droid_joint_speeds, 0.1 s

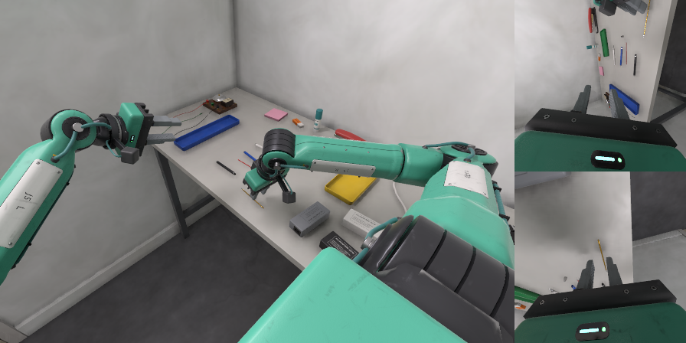R joints 5 74 -13 127 -122 79 -134, 476 -431 40, 35 -5 -94, 12 99 -1, 24. L joints 68 -6 -57 70 -94 52 -139, 633 -296 239, 3 -92 -39, 28 39 -88, 36. Torso joints 554. Camera 114 -63 573, 53 -53 -66, -71 -71 0

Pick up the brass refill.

[-0.03, -0.02, -0.04, 0.01, -0.06, -0.03, 0.03, 0.78, 0.00, 0.00, 0.00, 0.00, 0.00, 0.00, 0.00, 0.67, 0.000]
